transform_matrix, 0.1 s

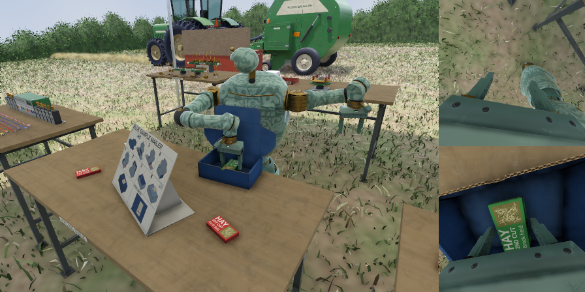R 515 5 50, 0 3 -100, -11 -99 -3, 76. L 218 502 164, -1 -1 -100, 30 -95 0, 76. Base. Camera 1479 347 623, -84 -35 -42, -37 93 -4
right matrix: 0.994 -0.106 0.002 0.515 -0.106 -0.994 0.032 0.005 -0.001 -0.032 -0.999 0.050; gripper: 0.076
left matrix: 0.955 0.297 -0.009 0.218 0.297 -0.955 -0.005 0.502 -0.010 0.002 -1.000 0.164; gripper: 0.076
base: 0.000 0.000 0.000

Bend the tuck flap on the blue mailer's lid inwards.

right matrix: 0.994 -0.106 0.002 0.516 -0.106 -0.994 0.032 0.005 -0.001 -0.032 -0.999 0.058
left matrix: 0.933 0.359 -0.009 0.223 0.359 -0.933 -0.006 0.497 -0.010 0.002 -1.000 0.166
